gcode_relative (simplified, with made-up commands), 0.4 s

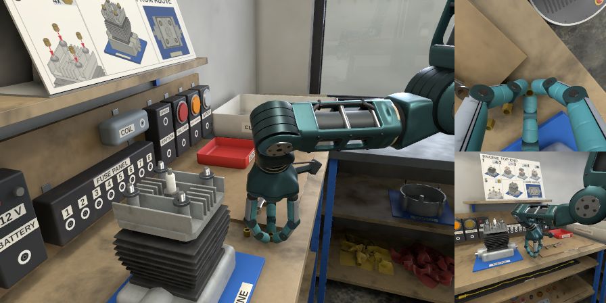R 344 179 855, 0 0 -100, -53 85 0, 6, tips 0 -12 152, 9 5 152, -11 6 152. Base. Camera 81 627 1231, 58 -72 -37, -79 -62 -4

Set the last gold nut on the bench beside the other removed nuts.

G91 G1 X0.0 Y0.0 Z0.0 A0.0 B0.0 C0.0 S9.9
M100 (thumb) 0.0 -8.8 6.7
M100 (index) 10.7 6.1 10.6
M100 (middle) -11.0 6.0 11.5
